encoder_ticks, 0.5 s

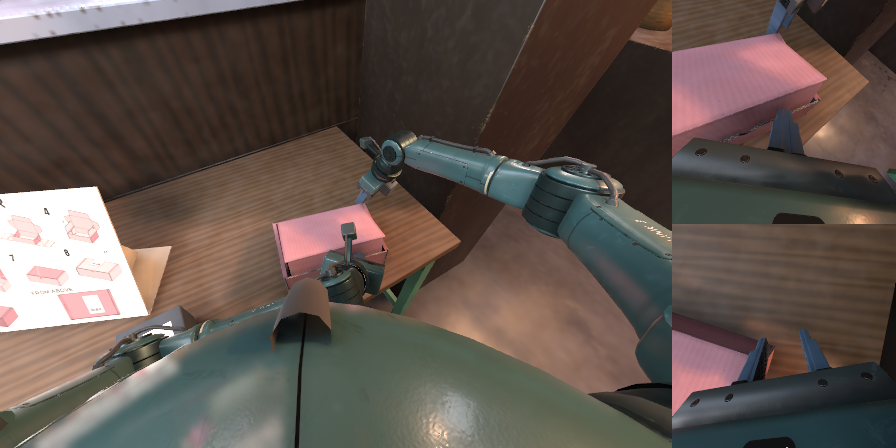R joints 66 25 -84 60 75 -56 -7, 615 -138 853, 26 23 -94, 67 -74 0, 43. L joints 27 10 -74 106 -10 -75 57, 401 -88 880, 69 -29 -67, -40 -92 0, 0. Torso joints 465. Base. Head -5 52. Camera 104 -7 1387, 62 -6 -78, -9 -100 0
2804,2330,1093,2730,2907,1409,1970,43,2357,2160,1202,3257,1930,1191,2693,0,465,0,0,2048,1988,2636

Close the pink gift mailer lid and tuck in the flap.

2803,2329,1092,2730,2906,1409,1969,44,2397,2091,1297,3286,2031,995,2645,0,465,0,0,2048,1988,2636
